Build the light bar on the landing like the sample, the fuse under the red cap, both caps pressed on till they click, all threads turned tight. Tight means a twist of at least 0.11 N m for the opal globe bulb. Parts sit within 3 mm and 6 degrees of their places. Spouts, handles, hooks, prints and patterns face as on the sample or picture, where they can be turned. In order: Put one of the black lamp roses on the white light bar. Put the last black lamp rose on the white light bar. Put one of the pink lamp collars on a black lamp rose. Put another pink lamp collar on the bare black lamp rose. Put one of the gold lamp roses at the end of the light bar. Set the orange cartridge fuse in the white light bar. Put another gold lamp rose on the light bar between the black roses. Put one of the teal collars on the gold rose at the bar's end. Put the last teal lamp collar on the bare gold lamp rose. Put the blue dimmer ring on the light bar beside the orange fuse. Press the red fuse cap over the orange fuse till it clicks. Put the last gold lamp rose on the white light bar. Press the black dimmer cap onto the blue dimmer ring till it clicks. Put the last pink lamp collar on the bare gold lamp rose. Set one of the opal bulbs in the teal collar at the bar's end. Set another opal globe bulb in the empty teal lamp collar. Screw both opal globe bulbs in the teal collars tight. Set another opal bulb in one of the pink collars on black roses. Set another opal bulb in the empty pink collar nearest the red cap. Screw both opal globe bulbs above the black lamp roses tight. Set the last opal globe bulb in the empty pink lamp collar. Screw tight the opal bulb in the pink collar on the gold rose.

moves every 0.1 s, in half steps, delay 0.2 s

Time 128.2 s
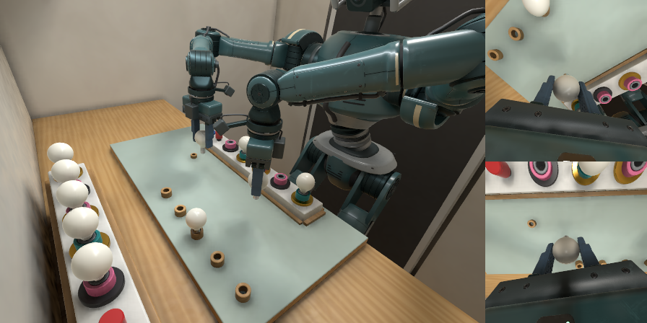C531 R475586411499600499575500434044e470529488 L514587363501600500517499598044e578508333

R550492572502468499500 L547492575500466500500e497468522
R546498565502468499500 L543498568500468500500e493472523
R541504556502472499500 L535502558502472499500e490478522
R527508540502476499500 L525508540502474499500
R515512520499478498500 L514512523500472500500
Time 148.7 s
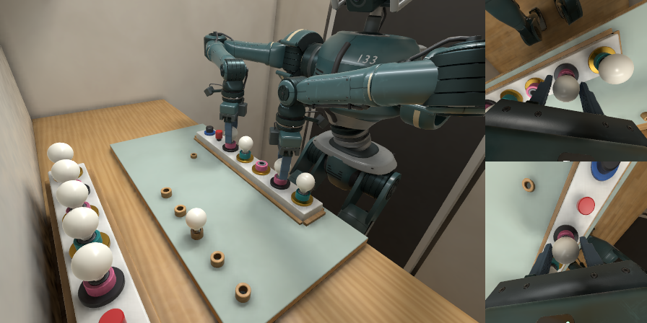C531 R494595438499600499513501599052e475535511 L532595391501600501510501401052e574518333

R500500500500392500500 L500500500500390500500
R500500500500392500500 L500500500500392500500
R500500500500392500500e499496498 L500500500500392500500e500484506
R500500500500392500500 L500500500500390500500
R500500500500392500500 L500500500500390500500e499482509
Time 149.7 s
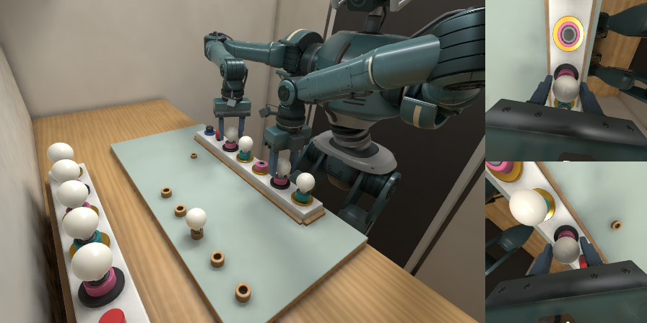C531 R494595438500600499406499466052e475535511 L532595391501600501583499556052e573509336

R500500500500392500500 L500500500499392498500e499476515
R500500500500392500500 L500500500500392500500
R500500500500392500500 L502500499500392500500
R500500500500392500500e500494500 L500500500500390500500
R498500501500394500500 L500500500500394500500
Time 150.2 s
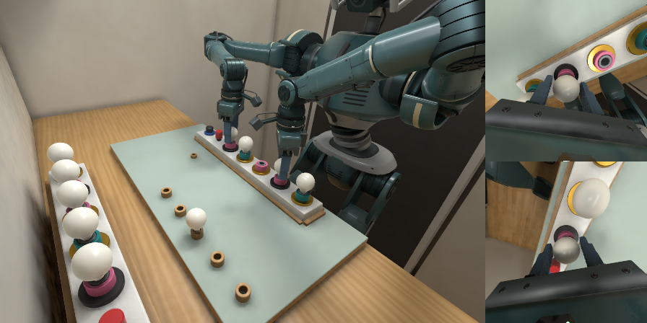C531 R494595438500600499480499402052e475535511 L532595391501600501494499600052e573504340

R498500501500428500500 L500500500500428500500
R500500500500472500500 L500500500500472500500
hold
R500500500500500500489 L500500500500500500489
hold
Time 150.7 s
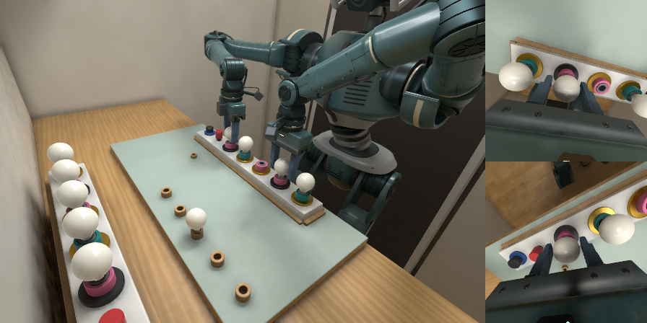C531 R494595438500600499542499409052e475534511 L532595391500600501435500576052e573500343

hold
hold
R501500502500504500500 L502500499499504498500
R501500502503538501497 L502500499499538498497
R501500502502580499497 L502500499500580500500e503514489
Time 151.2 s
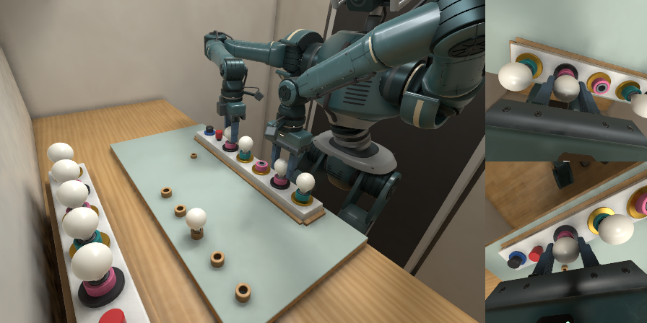C531 R494595438500600499542499409044e475534511 L532595391500600501436499577044e573500343

R501500502500602500500 L502500499500602500500
R501500502500608500500e501498497 L500500500498608501500
R501500502500608500497 L500500500500610500500
R500500500500608500497 L500500500500610500500
R500500500500608500500 L500500500501608502500
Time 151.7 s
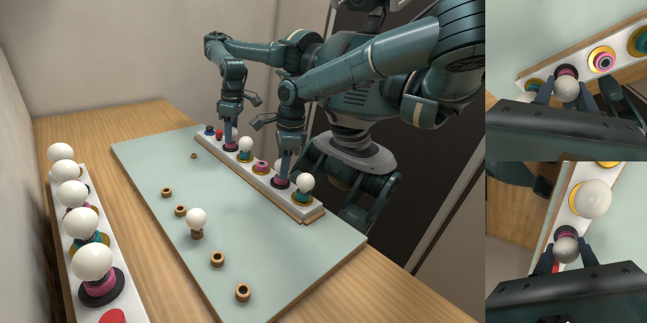C531 R494595438500600499463499407044e475535511 L532595391501600501511499599044e573504340

R500500500500608500497e500496500 L500500500501608502497e503516491
R501502502500608500497 L500500500500610500500
R501502502500608500497 L500500500500610500500
R500502500500608500500 L500500500500608500500
R500502500500608500500e499498498 L500500500500608500500e502512493
